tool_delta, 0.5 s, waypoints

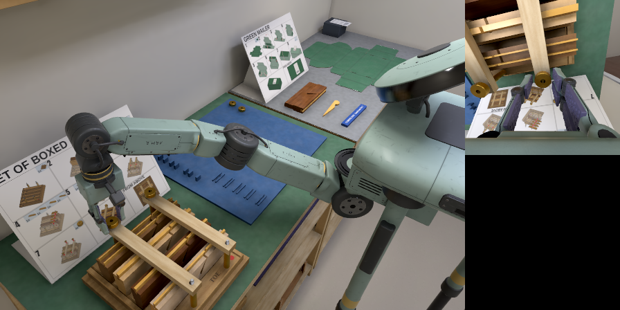R -267 664 553, 0 100 0, -73 0 -69, 37. Base. Camera 831, 2 64 77, 100 -3 0

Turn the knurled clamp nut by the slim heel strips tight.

R500500500500500496481
